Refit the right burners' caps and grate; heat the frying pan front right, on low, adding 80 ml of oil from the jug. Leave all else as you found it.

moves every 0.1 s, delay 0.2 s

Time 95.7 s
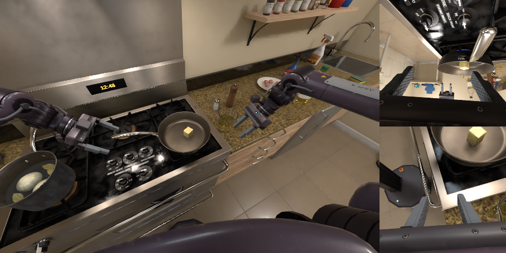C549 R555620343443581485475500597050e618547281 L425612324577564503496500600100e372552246 E490549

B501442545
B501440547
B501437549
B502435550
B502435551
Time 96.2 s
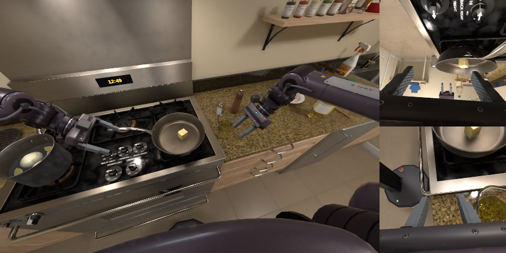C549 R554621343443581485475500597050e617547280 L424612324577564503496500600100e370552247 E490549

B502435551
B501436551
B501437550
B501438549
B501440547
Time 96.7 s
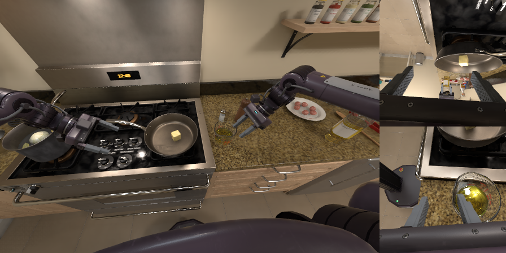C550 R554621343443581485475500597050e617547280 L424612324577564503496500600100e370552247 E490549

B501442545
B501445542
B501449539
B501454536
B500458533
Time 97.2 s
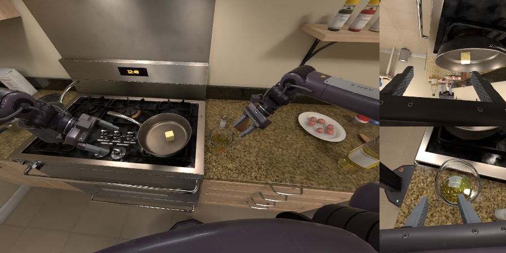C550 R554621343443581485475500597050e617547281 L424612324577564503496500600100e370552246 E490549

B500463529
B500468525
B500474521
L499500499 B500480516
B500486511
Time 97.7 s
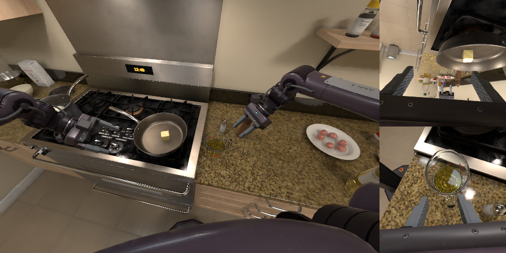C550 R554621343443581485475500597050e618547282 L424612324577564503496500600100e371552245 E490549

B500492506
hold
hold
hold
hold
